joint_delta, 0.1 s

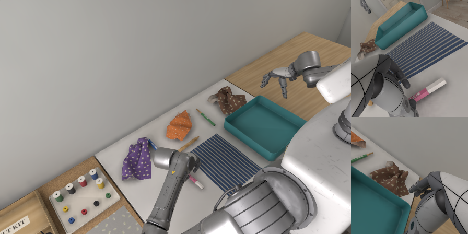R joints -8 90 -19 130 40 -46 59, 489 -464 974, 0 0 -100, 100 0 0, 104, tips 9 -10 133, 25 112 135, 7 113 135, -11 113 131. L joints 21 38 -44 121 58 -69 -25, 461 88 826, 0 0 -100, -10 99 0, 13, tips 16 -30 122, 18 -72 124, 7 -47 80, -11 -44 71. Torso joints 791. Base. Camera -16 487 1783, 58 -41 -70, -62 -79 -5

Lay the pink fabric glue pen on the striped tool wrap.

L496497496490496508491499t500499500i500500500m500500500r500500500 B500500500
